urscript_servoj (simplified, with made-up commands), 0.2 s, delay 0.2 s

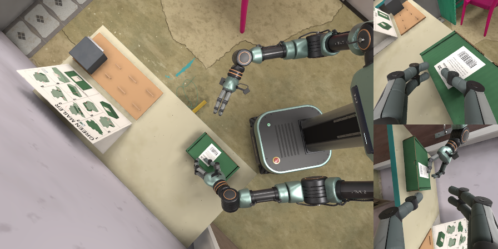R joints 2 18 91 89 -59 -68, 551 -151 1017, 52 82 -25, 27 12 95, 50, tips 0 -34 146, 12 33 147, -12 32 147. L joints 34 -4 54 43 -70 -12, 655 44 942, 29 -69 -67, -94 -6 -35, 23, tips 0 19 145, 12 -21 147, -12 -20 146. Torso joints 841. Base. Camera 731 44 2337, -3 -12 -99, -98 17 0
right: servoj([0.0371, 0.3093, 1.5946, 1.5468, -1.0354, -1.1791])
right: rq_move(154)
right: set_thumb([0.000, -0.034, 0.146])
right: set_index([0.012, 0.033, 0.147])
right: set_middle([-0.012, 0.032, 0.147])
left: servoj([0.5881, -0.0616, 0.9457, 0.7515, -1.2254, -0.2156])
left: rq_move(209)
left: set_thumb([0.000, 0.019, 0.145])
left: set_index([0.012, -0.021, 0.147])
left: set_middle([-0.012, -0.020, 0.146])
set_torso([0.841])
set_base([0.000, 0.000, 0.0000])

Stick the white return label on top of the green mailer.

right: servoj([0.0318, 0.3106, 1.6013, 1.5483, -1.0325, -1.1790])
right: set_thumb([0.000, -0.035, 0.146])
right: set_index([0.012, 0.033, 0.146])
right: set_middle([-0.012, 0.033, 0.147])
left: servoj([0.5099, -0.0886, 1.0979, 0.7036, -1.2721, -0.1547])
left: rq_move(199)
left: set_thumb([0.000, 0.024, 0.146])
left: set_middle([-0.012, -0.021, 0.146])
set_base([0.000, 0.000, 0.0001])
